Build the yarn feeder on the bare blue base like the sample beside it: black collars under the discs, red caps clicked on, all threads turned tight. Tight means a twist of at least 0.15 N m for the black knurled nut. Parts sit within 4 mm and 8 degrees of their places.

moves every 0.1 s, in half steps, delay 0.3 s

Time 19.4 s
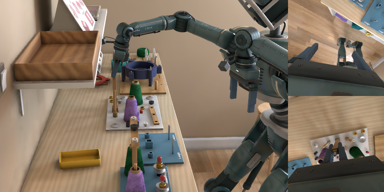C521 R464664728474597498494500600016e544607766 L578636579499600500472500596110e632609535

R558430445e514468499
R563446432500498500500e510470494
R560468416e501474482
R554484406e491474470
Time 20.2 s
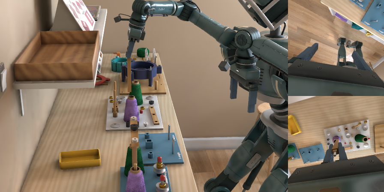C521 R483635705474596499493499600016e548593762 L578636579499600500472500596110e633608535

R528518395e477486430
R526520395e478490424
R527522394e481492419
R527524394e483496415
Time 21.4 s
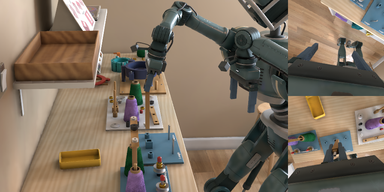C521 R502649642474597499493499600016e536589714 L578636579499600500472500596110e633608535

hold
hold
R500500500
hold
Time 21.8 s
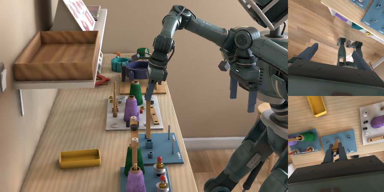C521 R503656638474597498493500600016e535592711 L578636579499600500472500596110e633608535

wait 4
R502502501
R504506500
R504510500
R502510501
R500510500
R500510500
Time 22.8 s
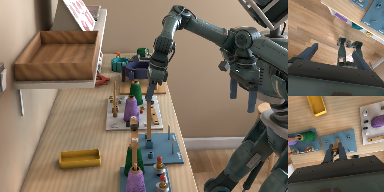C521 R504657638474597498493500600016e535592711 L578636579499600500472500596110e633608535

R500512500
R500510500
R500510500
R500510500
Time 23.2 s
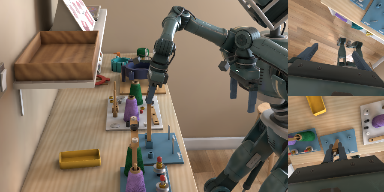C521 R504660638474597498493500600016e535593711 L578636579499600500472500596110e633608535

R500510500
R500510500
R500510500
R500512500
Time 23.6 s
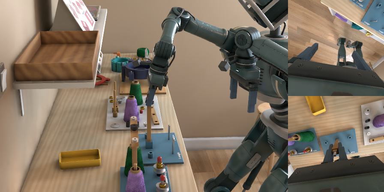C521 R504662638474597498493500600016e534594711 L578636579499600500472500596110e633608535

R500510500
R500510500
R500510500
R500510500
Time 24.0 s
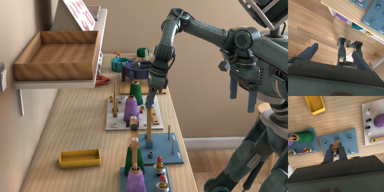C521 R504664638474597498493500600016e534595711 L578636579499600500472500596110e633608535

R500510500
R500510500
R500510500
hold
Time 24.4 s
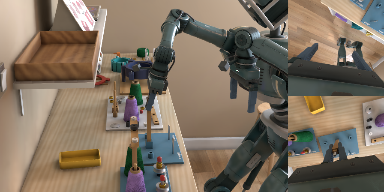C521 R504666638474597498493500600016e534596711 L578636579499600500472500596110e633608535

hold
R500500500
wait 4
R500500500500500500512
hold
hold
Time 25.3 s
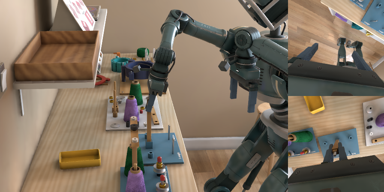C521 R504667638474597498493500600016e533597711 L578636579499600500472500596110e633608535

hold
R500490500
R500470500
R502444501
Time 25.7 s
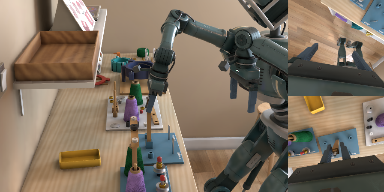C521 R504668638474597498493500600028e533597711 L578636579499600500472500596110e633608535

R501418503
R492416518499504497500
R479434543499508497500
R465462568499512497500
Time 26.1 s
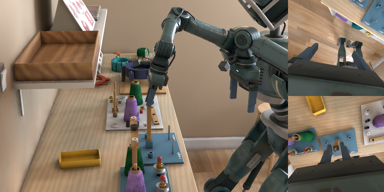C521 R504659638474597498493500600028e534594711 L578636579499600500472500596110e633608535

R458488584498516495500
R454508591498516495500e498506565
R453520593500516496500e500510562
R454526591500516496500e499516559
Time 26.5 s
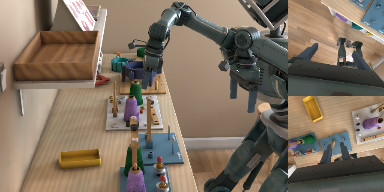C521 R499647646475597499498501600028e536590718 L578636579499600500472500596110e633608535

R454530591500516496500
R452532590500518496500
R453532589500518496500
R456530588499516497500
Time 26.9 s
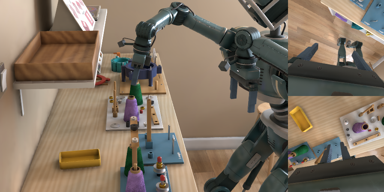C521 R490650666479598501510501599028e536592732 L578636579499600500472500596110e633608535

R455530589499516497500
R454532591500516496500
R455532589500516496500e502522526
R458534584500516496500e501518519
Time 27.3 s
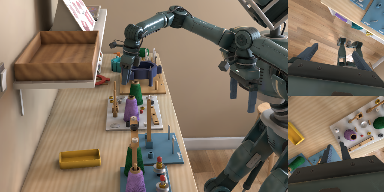C521 R479658687483598503524501597028e536598743 L578636579499600500472500596110e633608535

R459538578501514498500
R470540559501510498500
R482538533500506500500
R492528514
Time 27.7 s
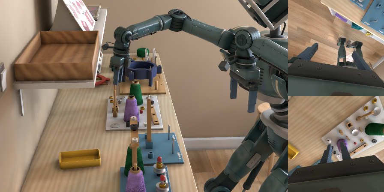C521 R469665706487599505536500593028e536603749 L578636579499600500472500596110e633608535

R497514505
R500506500
hold
hold
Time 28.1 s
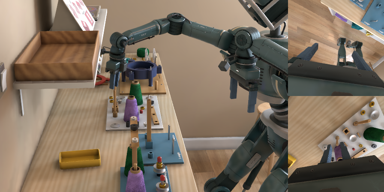C521 R465672713487599505539500592028e535607751 L578636579499600500472500596110e633608535

hold
hold
R500500500
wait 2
R501526503
R503550504
R501554503
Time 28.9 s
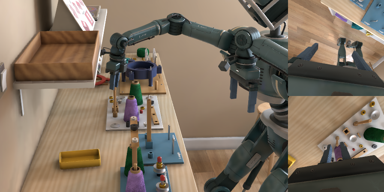C521 R465673713487599505539500592028e535608751 L578636579499600500472500596110e633608535

R499542502
R500524500
R500508500
hold
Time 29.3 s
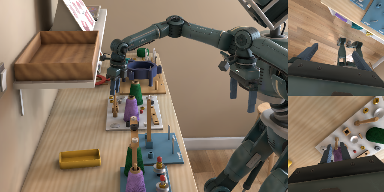C521 R466681713487599505539500592028e535611751 L578636579499600500472500596110e633608535

R500500500500500500473
hold
hold
hold
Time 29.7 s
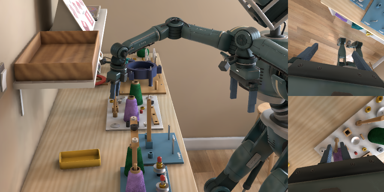C521 R466684713487599505539500592028e534612751 L578636579499600500472500596110e633608535

hold
hold
hold
hold
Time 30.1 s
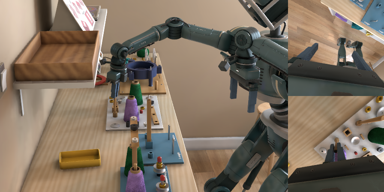C521 R466684713487599505539500592009e534612751 L578636579499600500472500596110e633608535

R500476500
R500448500
R506420494500502500500
R513406484e513454498
R526408466500504500500
R541422447501506498500
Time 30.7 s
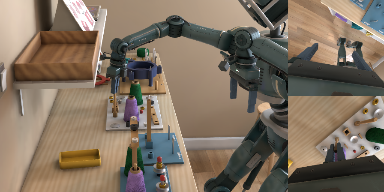C521 R466676713487599505539500592009e535610751 L578636579499600500472500596110e633608535

R554446431501506498500
R561466419500506500500
R564484412500506500500
R567496411500506500500e498476467
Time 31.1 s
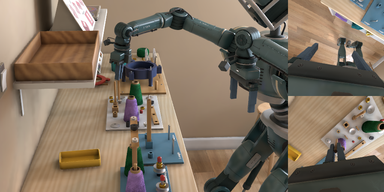C521 R472658705487599506542500591009e537601750 L578636579499600500472500596110e633608535

R566506413498504499500e497478464
R566512413498504499500
R565516415500506500500
R565518415500506500500
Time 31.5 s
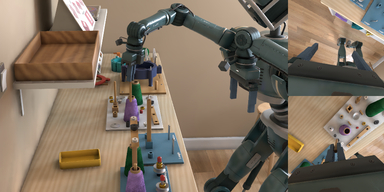C521 R485655688487599507546500589009e537596745 L578636579499600500472500596110e633608535

R564520412498506499500
R563520411498506499500e495492431
R561520410500506500500e497492423
R556520407500506500500e498498417
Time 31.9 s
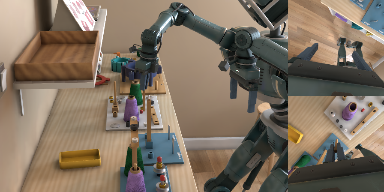C521 R501659668487599507550500587009e536593735 L578636579499600500472500596110e633608535

R545522402498506499500e499508410
R532524401498504499500e505514404
R507522401500504500500e507528401
R480522404500506500500e509540400
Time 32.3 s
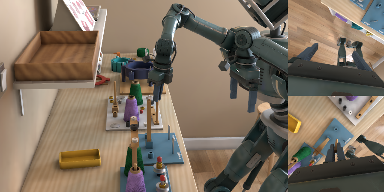C521 R513663648488599508554500584009e535592718 L578636579499600500472500596110e633608535

R457526412
R448530428499504502500
R459534454
R478532478
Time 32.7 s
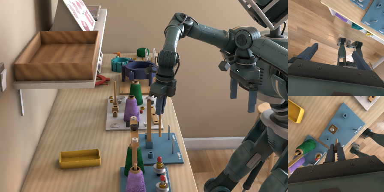C521 R513668627489599509557499582009e536597697 L578636579499600500472500596110e633608535

R489522494
R496510500
R497504501
hold
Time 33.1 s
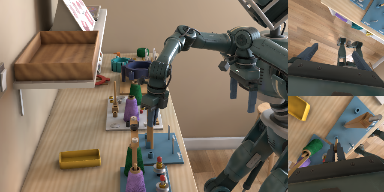C521 R507675618489599508558500581009e539607683 L578636579499600500472500596110e633608535

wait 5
R500502500
R498506499
R498510499
R500512500
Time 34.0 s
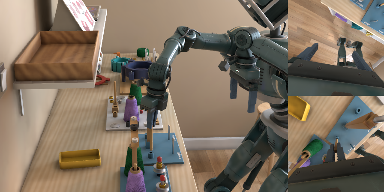C521 R506676618488599508558500581009e539608683 L578636579499600500472500596110e633608535

R500512500
R500510500
R500510500
R500510500
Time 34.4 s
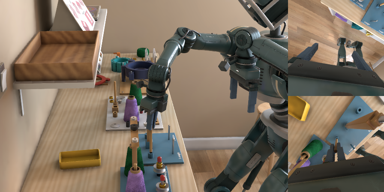C521 R506677618488599508558500581009e539609683 L578636579499600500472500596110e633608535

R500510500
R500510500
R500510500
R500510500
